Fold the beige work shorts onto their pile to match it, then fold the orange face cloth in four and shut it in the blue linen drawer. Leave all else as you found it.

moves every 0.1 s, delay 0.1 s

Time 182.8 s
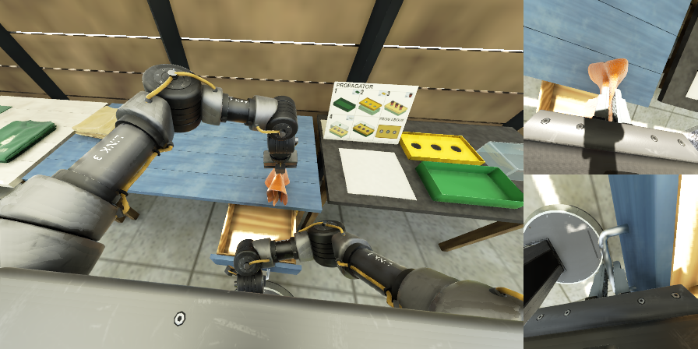C552 R496701280502598518511482598012e550622291 L521633358509596525600491496008e457544338 E505552

L496499466499501494500
L496501466499501493500
L496501468499501493500
L496502470499501493500
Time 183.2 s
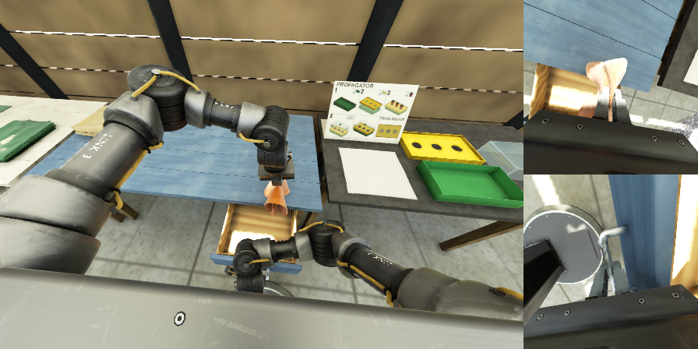C552 R496701280502598518511482598012e550622291 L519632345518595524598482495008e450546339 E505552

L496503472499501492500
L497505473500501492500
L497506476500501492500
L498507479499501492500
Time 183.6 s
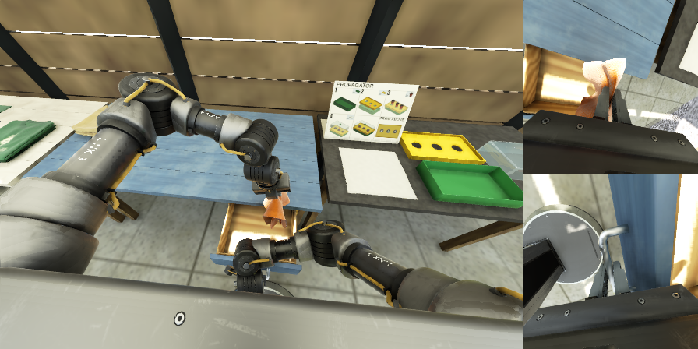C552 R497701280502598518511482598012e550622291 L518634334528593524596473494008e445551340 E505552

L498508482499501491500
L498510484499501491500
L498511486500501491500
L498513489500501492500
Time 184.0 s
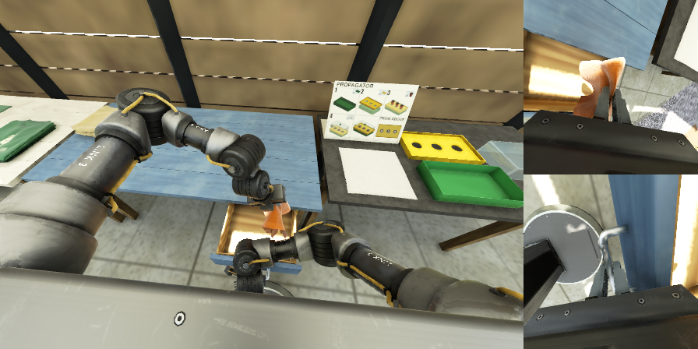C552 R496701280502598518511482598012e550622291 L517638327539590522592462493007e437560339 E505552

L499514491499502492500
L500516493499502492500
L500516494499501491500
L500517496500501492500
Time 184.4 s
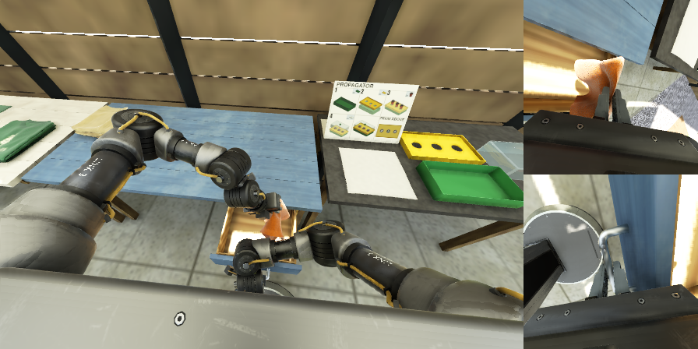C552 R496701280502598518511482598012e550622291 L517644323549585520587452492007e426572336 E505552

L500517497500501492500e475527485
L501518498500501493500e477527484
L501519498500501493500e478528483
L500519499500501493500
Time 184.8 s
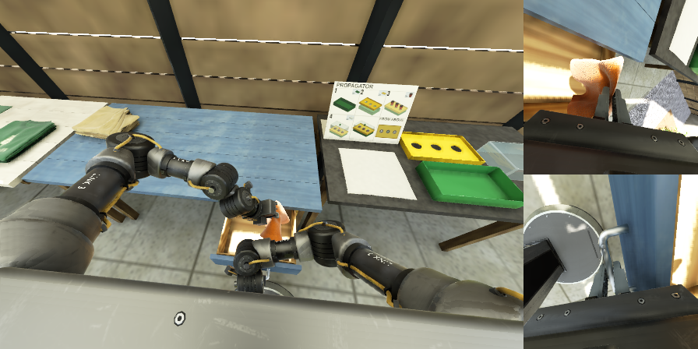C552 R496702280502598518511482598012e550622291 L517653323556580519582444491007e417584330 E505552

L500518500500500493500
L500517499500500494500
L500516499500501495500
L501515499499501495500
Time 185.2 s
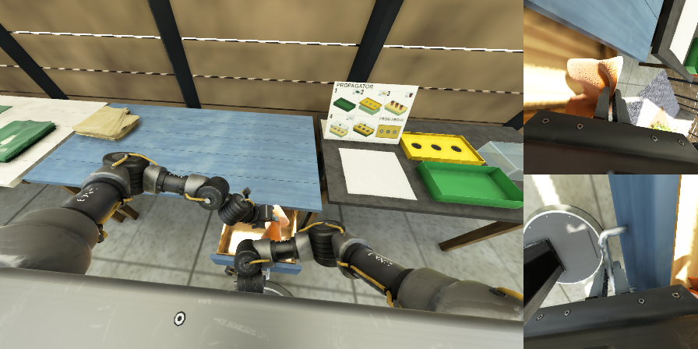C552 R496702280502598518511482598012e550622291 L517660323563576518578438491007e411593324 E505552

L501514500499500496500
L501512499500500496500
L500509499
hold
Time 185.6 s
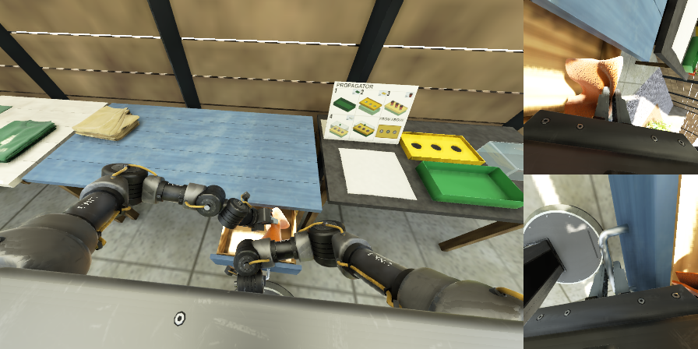C552 R496702280502598518511482598012e550622290 L517666323567572517574434491007e409598320 E505552

L500501500500500499500
hold
hold
hold
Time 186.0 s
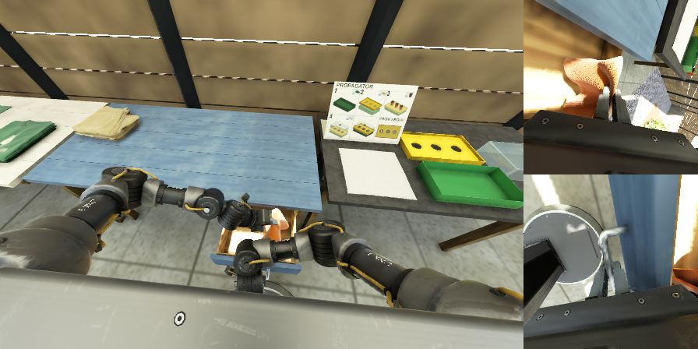C552 R496702280502598518511482598012e550622291 L517667323567572518574433491007e409599320 E505552

hold
hold
hold
hold
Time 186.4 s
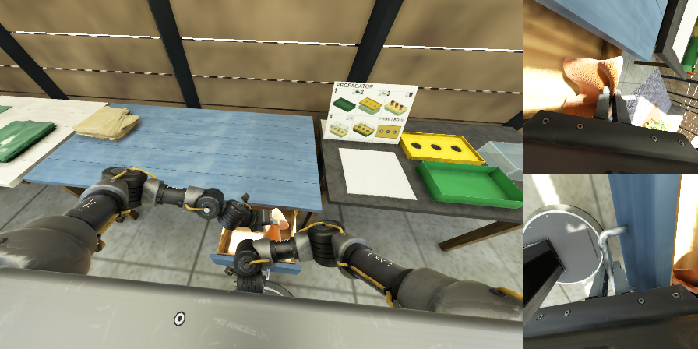C552 R496702280502598518511482598012e550622291 L517667323567572518574433491007e409598320 E505552

hold
L500499499
hold
hold
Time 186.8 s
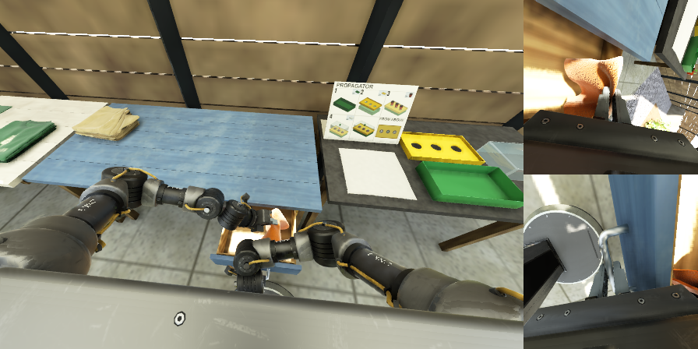C552 R496702280502598518511482598012e550622291 L517667323567572517574433491007e409598320 E505552

hold
hold
hold
hold
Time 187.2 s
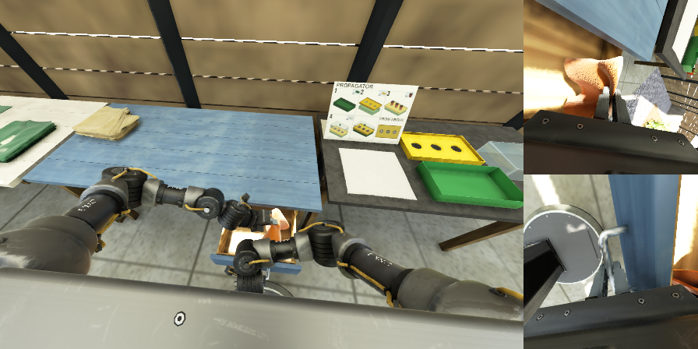C552 R496702280502598518511482598012e550622291 L517667323567572517574433491007e409598320 E505552

hold
L504502498
L508506498
L509508498
L506509499
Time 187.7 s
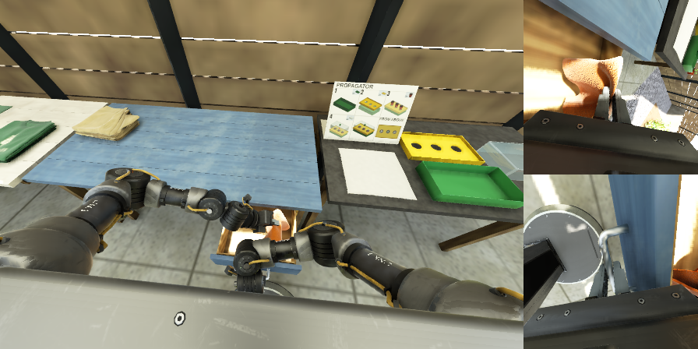C552 R496702280502598518511482598012e550622290 L520669323567572517574433491007e411600320 E505552

L502508499
L499508500
L494507500
L489506500
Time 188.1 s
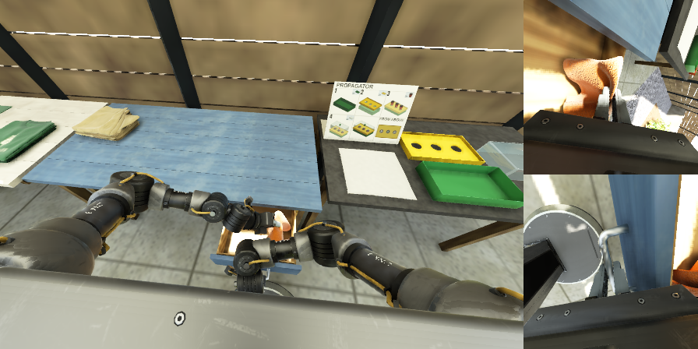C552 R496702280502598518511482598012e550622290 L520673323567572517574433491007e412602318 E505552

L486504501
L485502501
L484501501
L484501501e487494498
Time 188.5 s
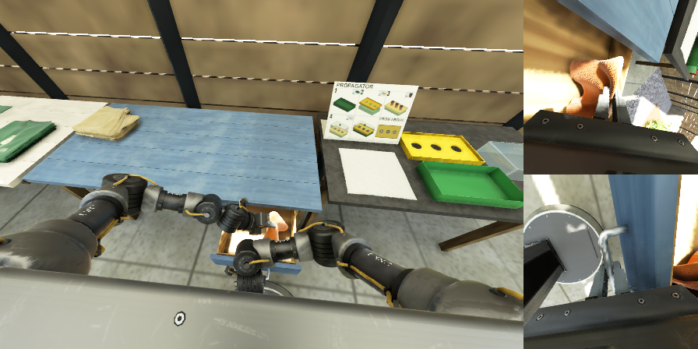C552 R496702280502598518511482598012e550622291 L514674323567572518574433491007e406602317 E505552

L484502502
L484502502
L483504501500500501500
L484504500500500502500
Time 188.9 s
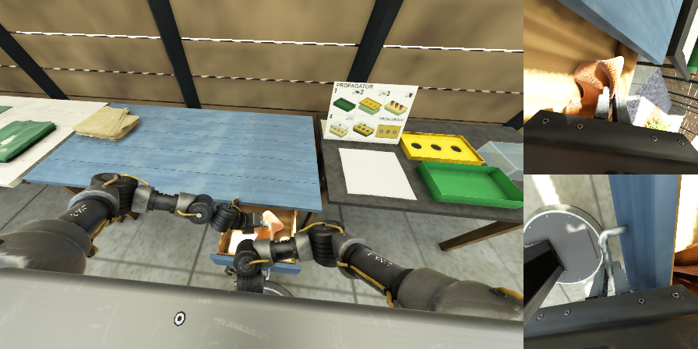C552 R496702280502598518511482598012e550622290 L508675324567572518574433491007e402600316 E505552

L485505501501500502500
L486506501501500502500
L486507501500500503500
L487507501500500504500
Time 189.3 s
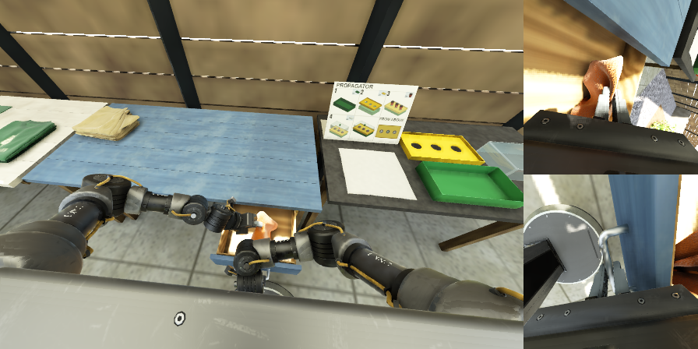C552 R496702280502598518511482598012e550622291 L501678325564575518577437491007e398599314 E505552

L488508501501500505500
L489509501501500505500
L490509500501500505500
L490508500501500505500
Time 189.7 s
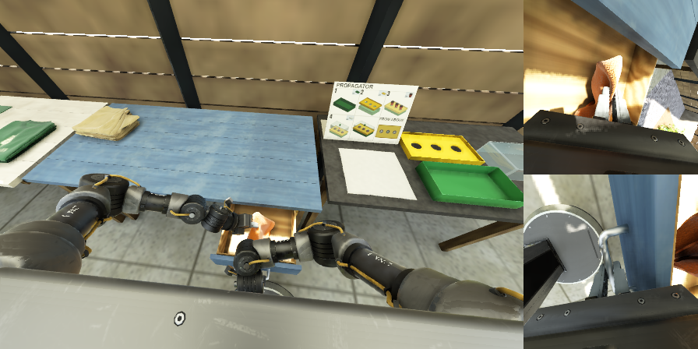C552 R496702280502598518511482598012e550622290 L496682326559579519581442490007e397599314 E505552

L492508500501500505500
L493508501501500505500
L494507500500500505500
L494506500500500504500
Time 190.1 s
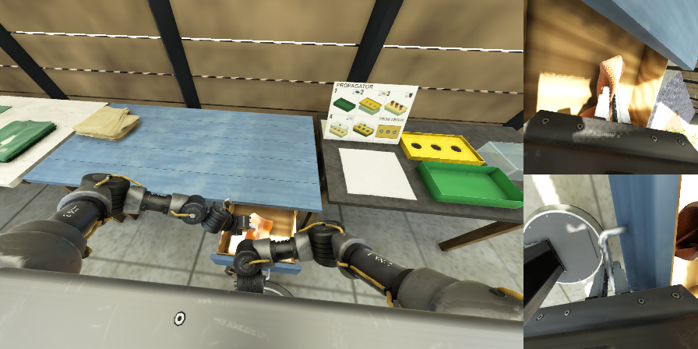C552 R496702280502598518511482598012e550622291 L493685326553582519584447490007e398599315 E505552

L496504500500500503500
hold
hold
hold
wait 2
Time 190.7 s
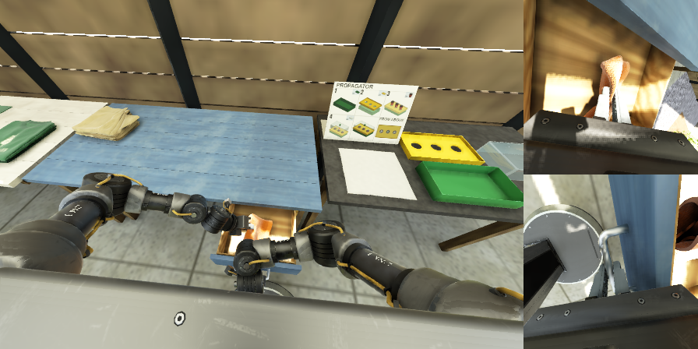C552 R496702280502598518511482598012e550622291 L492686326552583519586449490007e399599315 E505552

L498502500501500502500
L496506500501500504500
L494509500501500505500
L493510500501500506500
L492511500501500507500
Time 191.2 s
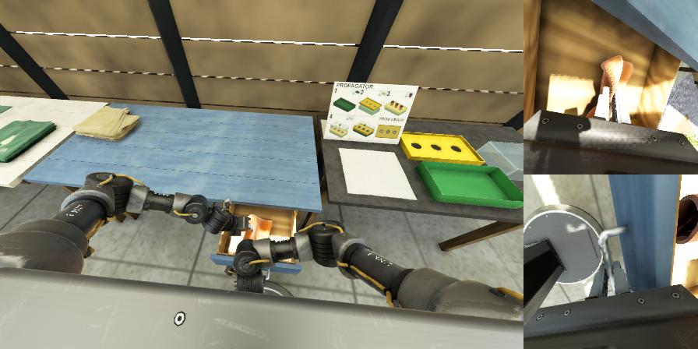C552 R496702280502598518511482598012e550622290 L491689326548586520588454489007e400599315 E505552

L492512500501500508500
L493513500501500509500e513500506
L493513500501500509500e514501506
L494513501501500509500e515502506
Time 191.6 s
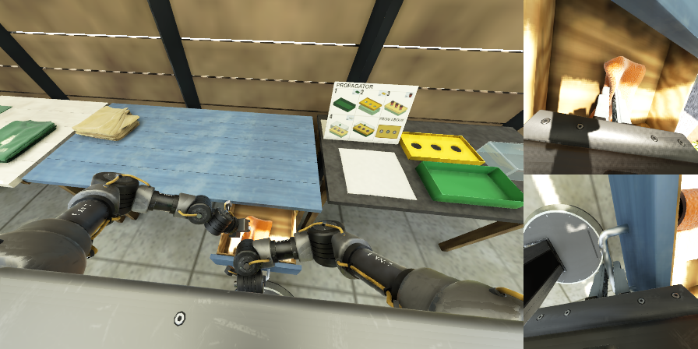C552 R497702280502598518511482598012e550622290 L488694327538590521592464488007e405600317 E505552

L493514500501500509500e515504505
L494512500501500509500
L494511500501500509500
L496509500501500508500
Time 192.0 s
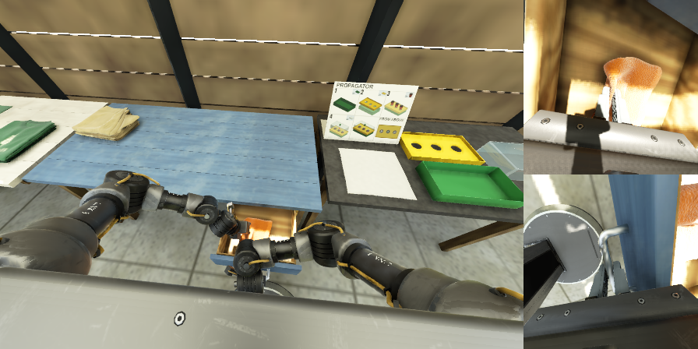C552 R497702280502598518511482598012e550622290 L485699327529593522596473488007e409601318 E505552

L496508500501500507500
L498505500501500505500
hold
hold
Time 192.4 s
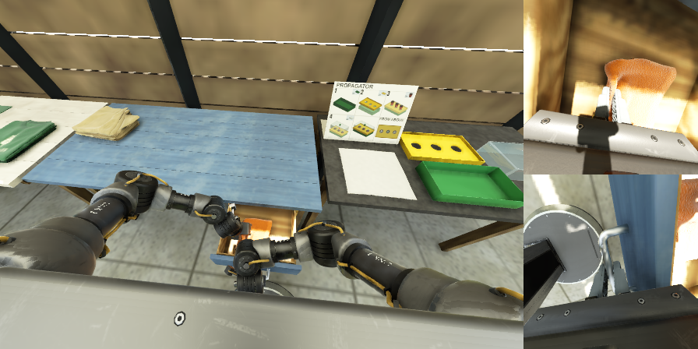C552 R496702280502598518511482598012e550622291 L484702327520595523598483488007e414602319 E505552

hold
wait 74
L500500500500500500509
L500499500500500500521
L499498500
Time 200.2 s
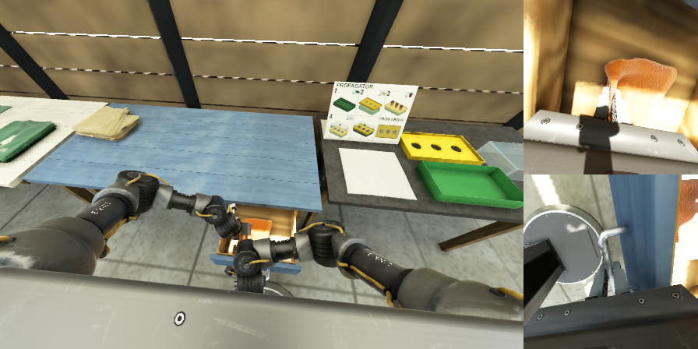C552 R496702280502598518511482598012e550622291 L484702327520595523598482488009e414602319 E505552

L499496499500500500523
L498494500
L498492500500500500506
L497489500
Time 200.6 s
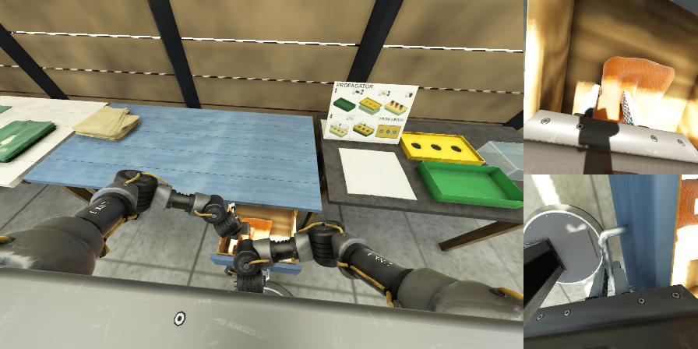C552 R496702280502598518511482598012e550622291 L483700327520595523598482488045e413601320 E505552

L496487499
L496482500500500501500
L496477500501500502500
L497472500501500503500
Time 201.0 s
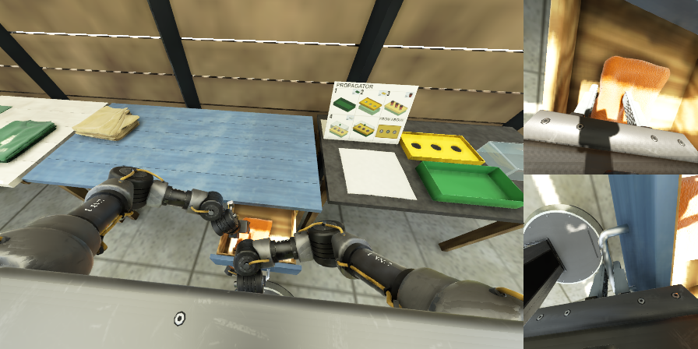C552 R497702280502598518511482598012e550622291 L482694327519595523598483488046e411597322 E505552

L498468499500500503500
L498465500500500504500e509477516
L498463500500500504500e514473518
L498463500501500505500e518473518
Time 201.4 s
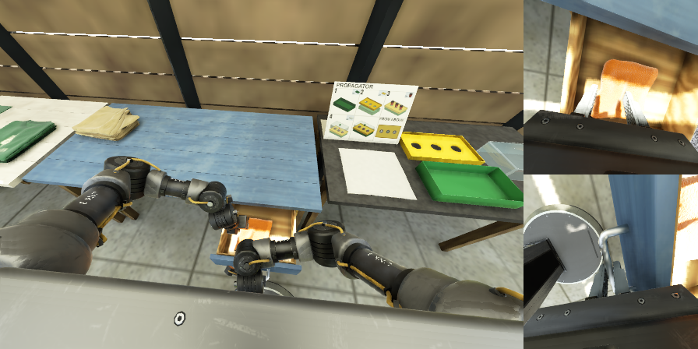C552 R496702280502598518511482598012e550622291 L481681327515596524598488488046e414589327 E505552

L497464500501500505500e520473517
L497469500500500505500e520470517
L496474500e516467515
L497484500500500502500
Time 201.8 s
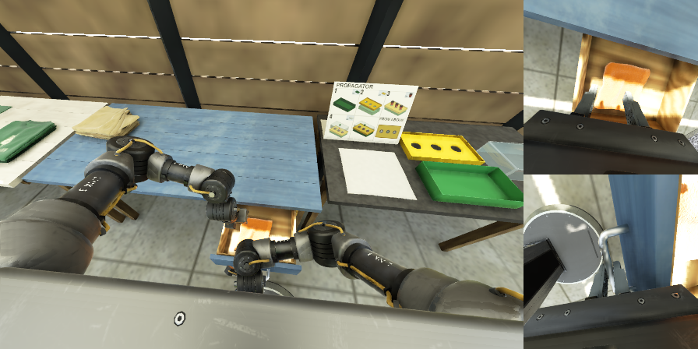C552 R496702280502598518511482598012e550622290 L480667328509596525599494487046e421577334 E505552

hold
hold
hold
hold
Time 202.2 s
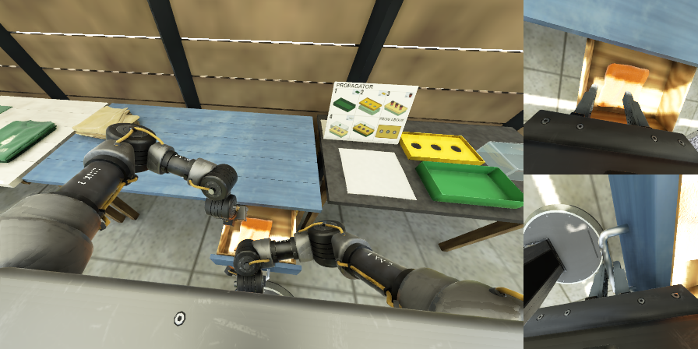C552 R496702280502598518511482598012e550622290 L479664328508596525599495487046e422575335 E505552

hold
hold
L501500499
hold
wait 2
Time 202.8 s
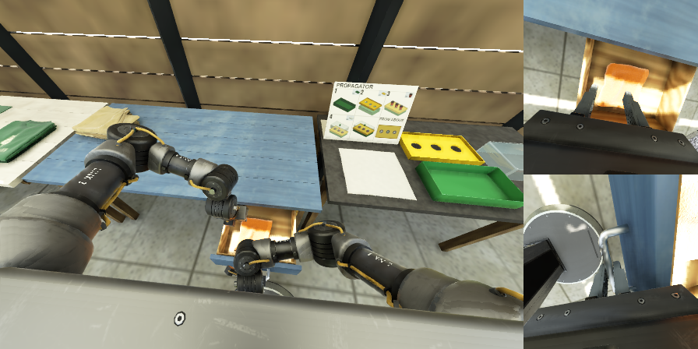C552 R496702280502598518511482598012e550622290 L479665328508596525599495487046e422575335 E505552

L495493499499500501504e499488504
L490486499498500501511e498477505
L486480498e493474504
L484479497498500501515e489477502
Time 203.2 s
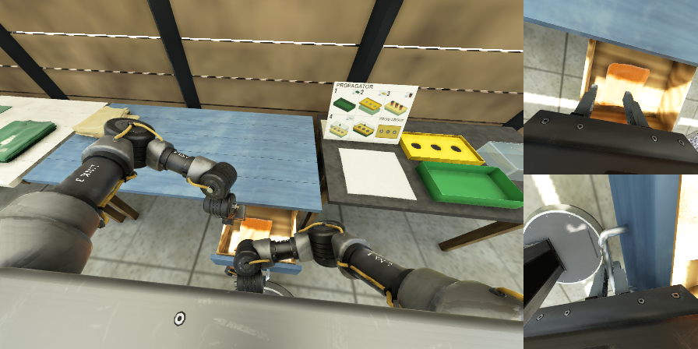C552 R496702280502598518511482598012e550622290 L477661327507597524599495487056e421568336 E505552

R499501498500501500500e498498502 L481477497497500501500e484477500
R499501500501501500500e496496504 L478476497497500501508e481471500
R500501502502501500500e495495505 L474475496497500501500e477469497
R500501505503501500500e495494505 L471475496497500502510
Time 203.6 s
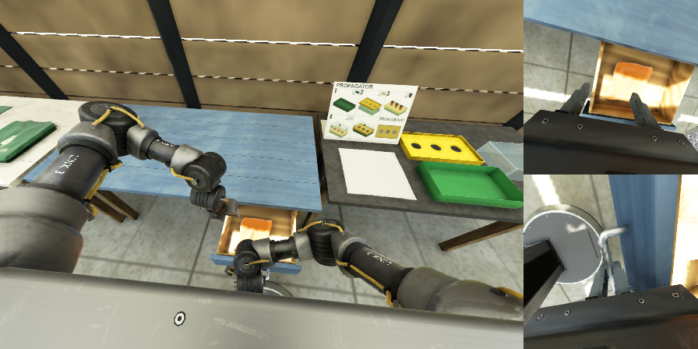C552 R496702280502598519511481598012e549621292 L469651326506598521599496487073e413557336 E505552

R500501509504501499500 L468475496496500502500
R501500513505501499500 L466477495496500502508
R501500516505501499500 L464479496496500501500
R501501517505501500500 L463481496497500501508
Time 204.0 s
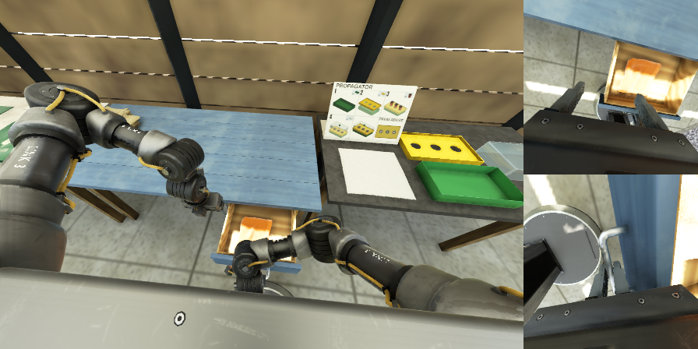C552 R497702282503597522511478597012e548620294 L455641325504599516599498488091e398548331 E505552

R501501518 L463483495497500502500
R501501518 L465486494497500502506
R502501519 L466487496497500501500
R502501520 L468490497497500501505e470485475
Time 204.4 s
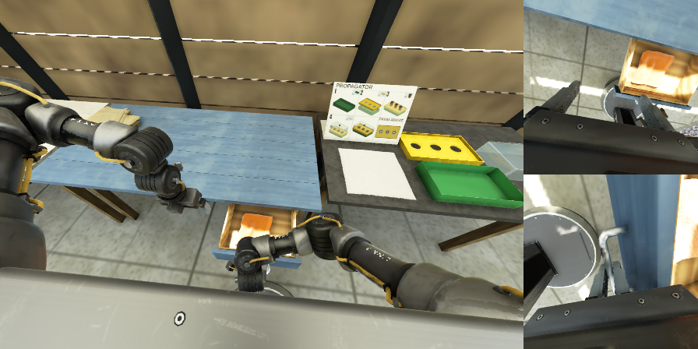C552 R497702287503597524511476596012e549618296 L441634322502599512599499487105e382542321 E505552

R502501522 L471492496497500501500
R502501522 L478494497498500501500
R502501523503502500500 L486496499
R503501524504502499500
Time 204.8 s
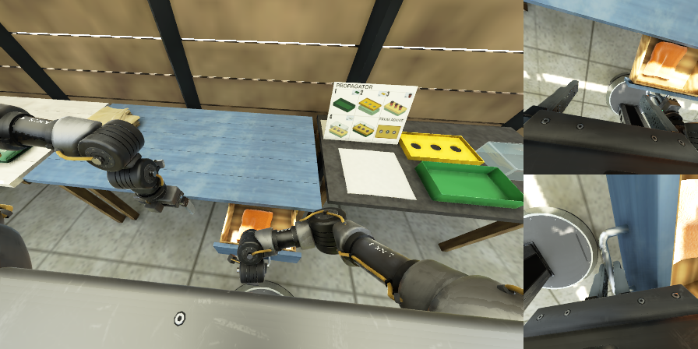C552 R498702294503597524511475596012e552616299 L430631320501600509599500487110e373539313 E505552

R503500524505502499500
R503500524506502499500
R503500525507501499500
R503500525507501499500
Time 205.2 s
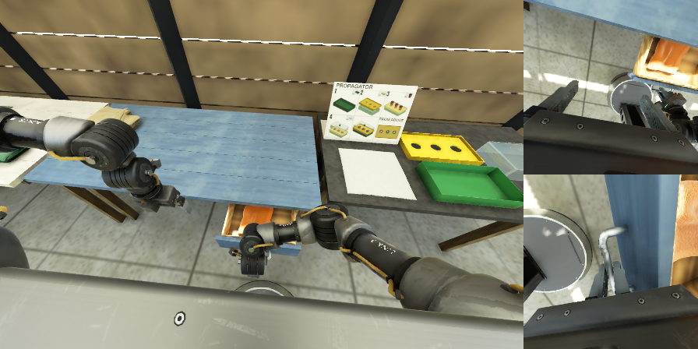C552 R499702301504596529511471595012e552614301 L429631320501600509599500487110e373539313 E505552

R503500526507501499500e499492508
R503500526506501499500
R503500526506501499500
R503500526507502500500
